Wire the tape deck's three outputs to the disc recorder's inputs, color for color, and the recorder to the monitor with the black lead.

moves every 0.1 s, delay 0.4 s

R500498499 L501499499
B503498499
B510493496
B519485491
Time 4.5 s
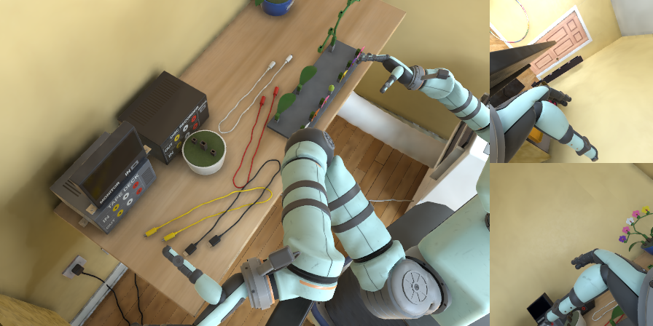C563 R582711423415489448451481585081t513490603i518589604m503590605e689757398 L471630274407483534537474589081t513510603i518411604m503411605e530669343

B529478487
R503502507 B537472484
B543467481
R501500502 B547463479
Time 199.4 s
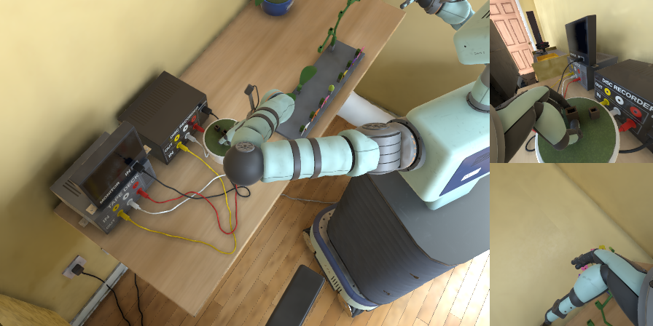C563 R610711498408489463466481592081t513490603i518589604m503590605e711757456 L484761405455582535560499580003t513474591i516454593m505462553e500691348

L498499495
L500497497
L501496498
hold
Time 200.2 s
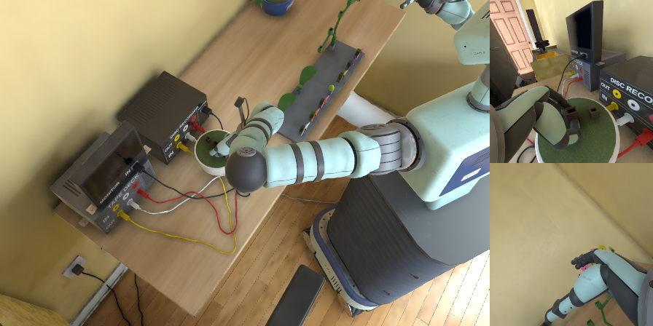C563 R610711498408489463466481592081t513490603i518589604m503590605e711757456 L478766400455582534560499580003t513473591i516454593m505462553e501690344

L502501499
L502502500
L502502500
L502502500
L502501499
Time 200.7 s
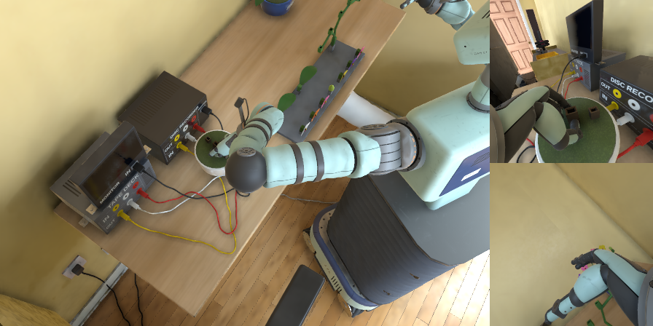C563 R610711498408489463466481592081t513490603i518589604m503590605e711757456 L478766400455582534560499580003t513473591i516454593m505462553e501691344

L502500499t505480487i505520482m500500499
L502500499
L502499499
L502498499
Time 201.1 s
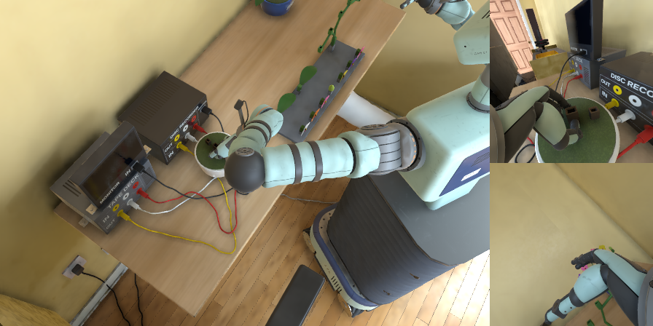C563 R610711498408489463466481592081t513490603i518589604m503590605e711757456 L477770400455582534560500580003t513473591i516454593m505462553e500693345

L502498499
L502498499
hold
hold
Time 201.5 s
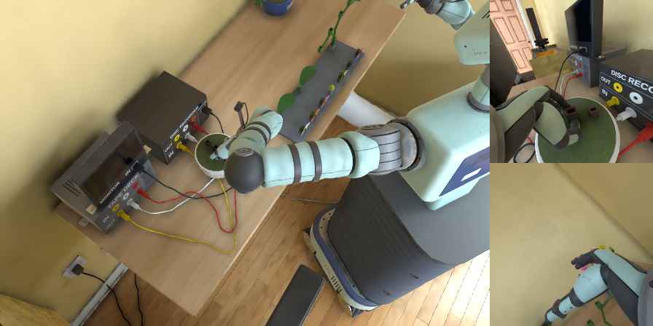C563 R610711498408489463466481592081t513490603i518589604m503590605e711757456 L477771400455582534560499580003t514474591i515454593m505462552e500694346

L502499499t503489494i503511492
Lt500499500i500501500
L502498499t500501500i500499500
Lt500502500i500498500
Lt500502499i500497499
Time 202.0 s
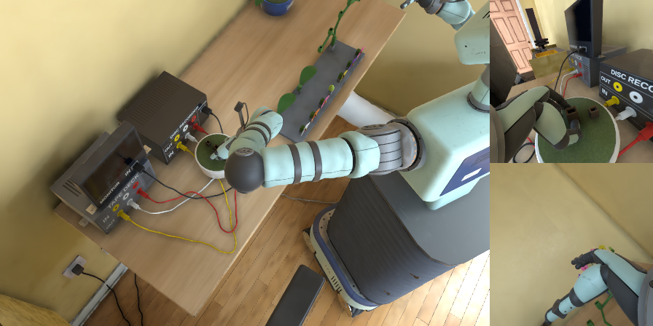C563 R610711498408489463466481592081t513490603i518589604m503590605e711757456 L477772400455582534560500580003t514474591i515454593m505462552e500694346

L501497499t500503499i500497499
L501495499t500507499i499490499m500501504
L502493499500500501500t500509500i499488499m500501505
L502490499t500505500m500500505
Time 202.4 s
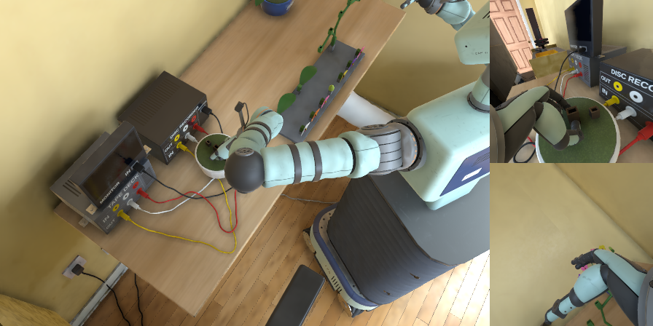C563 R610711498408489463466481592081t513490603i518589604m503590605e711757456 L478772400455582534560500580006t514476592i515452593m505462552e500694346

L503486498t500501500m500500505
L505482496t500498500i499499500m500500505
L507479495
L509478493
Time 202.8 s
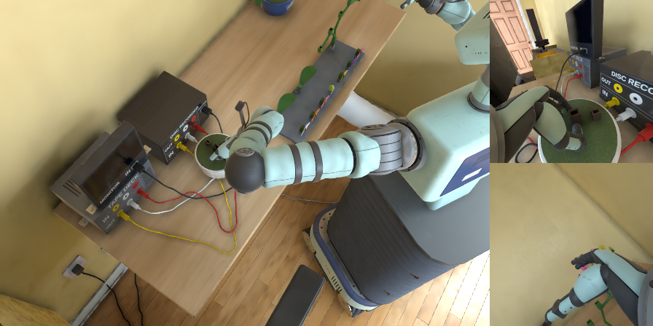C563 R610711498408489463466481592081t513490603i518589604m503590605e711757456 L478770400454582534560500580018t514483591i514442592m505463556e500694346

L511478493m500500501
L509482494m500500501
L506488496
L503493497
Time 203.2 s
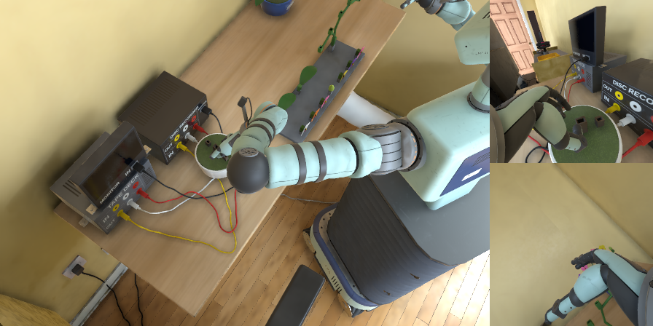C563 R610711498408489463466481592081t513490603i518589604m503590605e711757456 L480762398454582534560500580019t514483591i514439592m505463561e502689343

L502497499
hold
hold
hold
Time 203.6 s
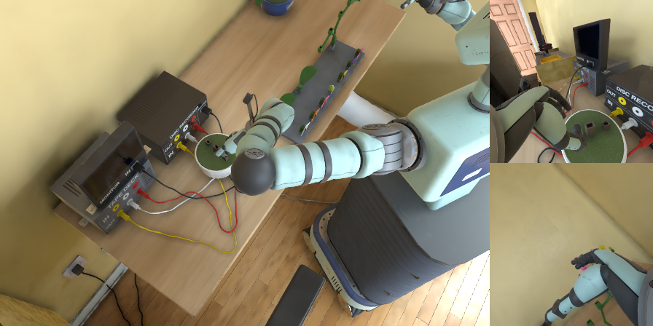C563 R610711498408489463466481592081t513490603i518589604m503590605e711757456 L483756396454582534560500580018t514482591i514439592m505463562e504684340

hold
L500499499
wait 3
L502494497t499505500i499495500
L503490493t499510501i499489502
L502485485t499515508i499484509
L500482477t500514510i500487510
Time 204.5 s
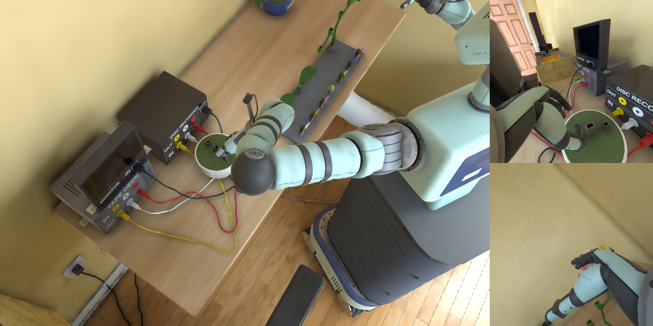C563 R610711498408489463466481592081t513490603i518589604m503590605e711757456 L483756396454582534560500580018t514482591i514439592m505463562e504683340

L498481469
L495483463i500498502
L493485463e534453492
L494488468e532448512
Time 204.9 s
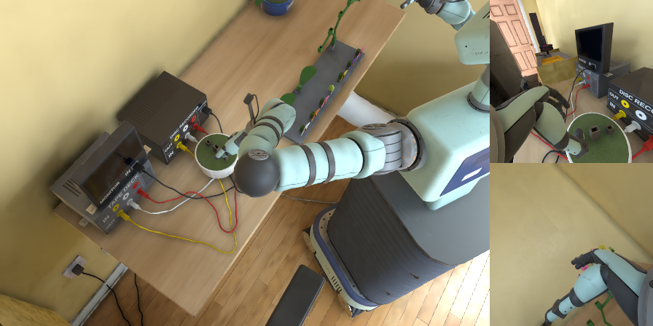C563 R610711498408489463466481592081t513490603i518589604m503590605e711757456 L484753393454582534560500580032t513491593i513429595m505463562e506679336

L496491479e523463516
L498494487e514480509
L499497493e506492504
hold
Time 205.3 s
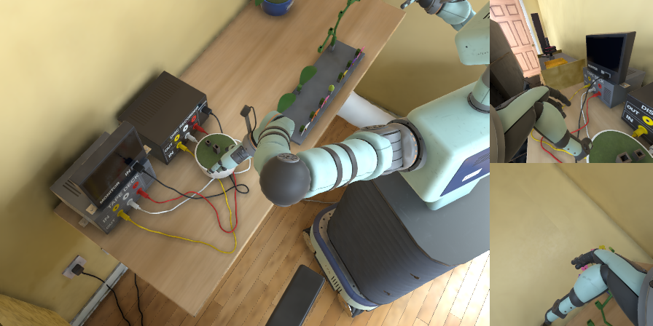C563 R610711497408489463466481592081t513490603i518589604m503590605e711757456 L481746378454582535560500580045t513500601i513422602m505463562e519662328

hold
hold
L501498499
hold
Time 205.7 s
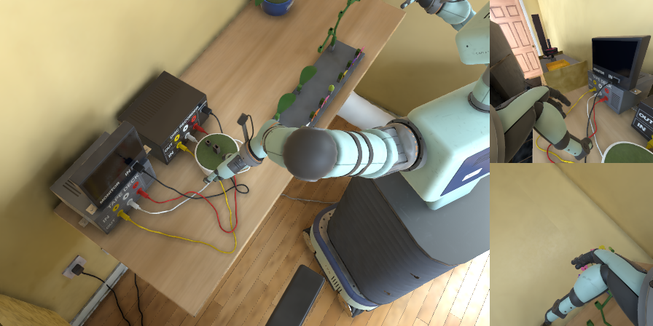C563 R610711498408488463466481592081t513490603i518589604m503590605e711757456 L480744372454582534560500580045t513500601i512422602m505463562e527651333

hold
hold
hold
hold
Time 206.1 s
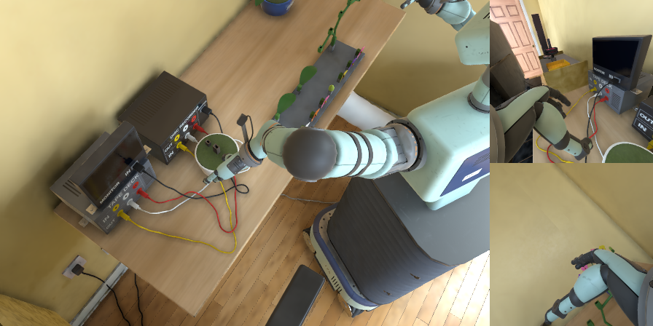C563 R610711498408489463466481592081t513490603i518589604m503590605e711757456 L480744371454582534560500580045t513500601i512422602m505463562e527651333

hold
hold
hold
hold
